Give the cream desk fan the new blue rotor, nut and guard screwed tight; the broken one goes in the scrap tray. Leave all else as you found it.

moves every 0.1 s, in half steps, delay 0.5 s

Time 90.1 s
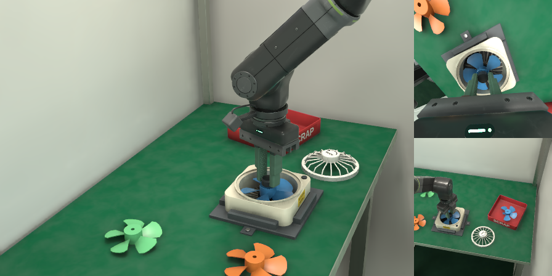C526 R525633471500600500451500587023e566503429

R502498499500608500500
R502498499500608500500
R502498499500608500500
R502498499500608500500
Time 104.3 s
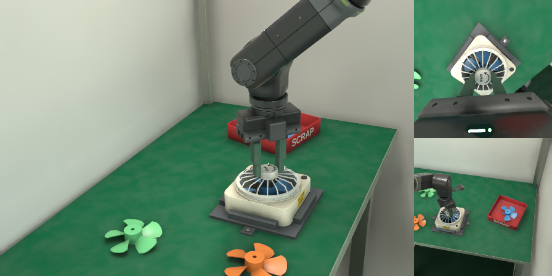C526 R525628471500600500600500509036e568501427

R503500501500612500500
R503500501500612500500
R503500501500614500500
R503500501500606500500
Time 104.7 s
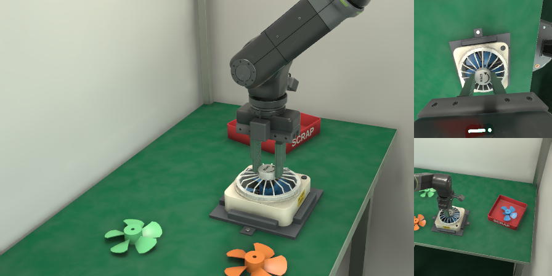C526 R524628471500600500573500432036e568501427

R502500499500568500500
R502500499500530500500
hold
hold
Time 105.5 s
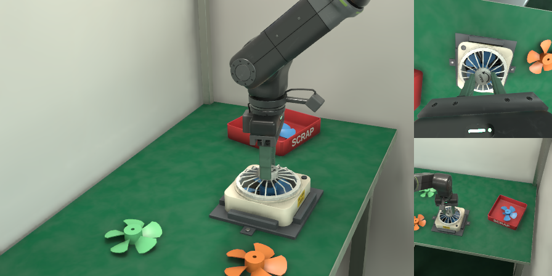C526 R524628471500600500472500404035e568501427

hold
hold
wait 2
R502476499501488502540
R502452499504472503540
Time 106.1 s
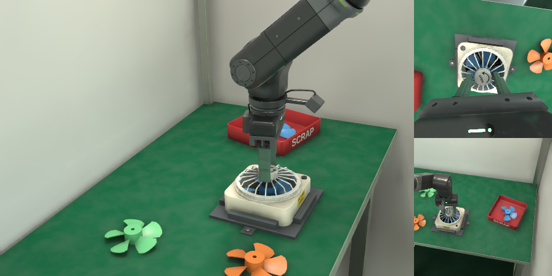C526 R525629471500600500470500404049e568501428

R504436498508440507540
R504432495515412510540
R517438489523402513537
R529450478528402514500
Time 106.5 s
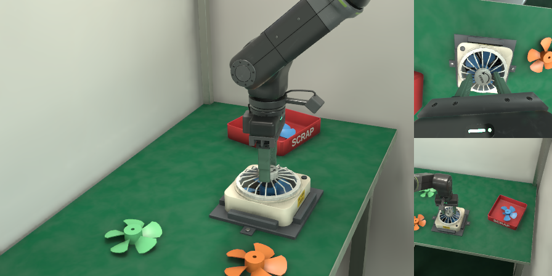C526 R524627471500600500473500404049e569500427

R539470468531402511500
R546488464532406505500
R540498469525426500500
R531498477516448496500
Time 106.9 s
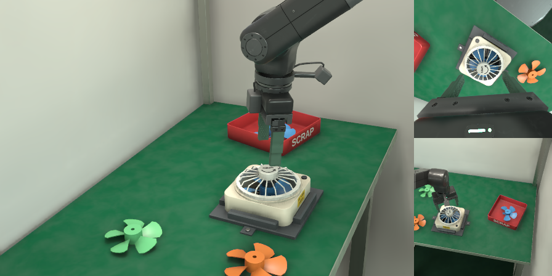C526 R526613470490599508529511405102e582492419

R516500487509472495500
hold
R500500500
hold
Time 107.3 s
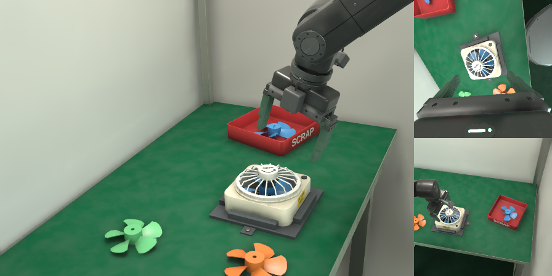C526 R535609464476595518580530447110e596487410

hold
hold
hold
hold
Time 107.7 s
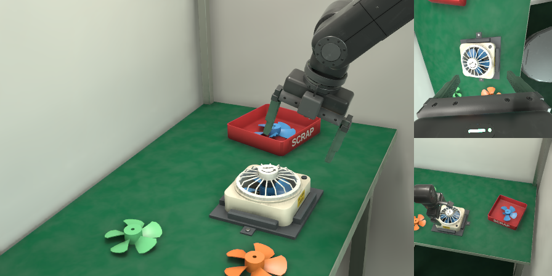C526 R537609462476595519586530459110e598486409

hold
hold
hold
hold
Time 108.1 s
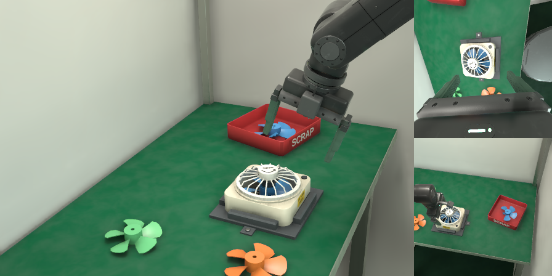C526 R537609462476595519586530459110e598486409

hold
hold
hold
hold
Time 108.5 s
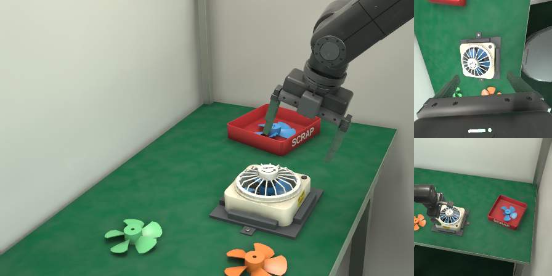C526 R537609462476595519586530459110e598486409

done
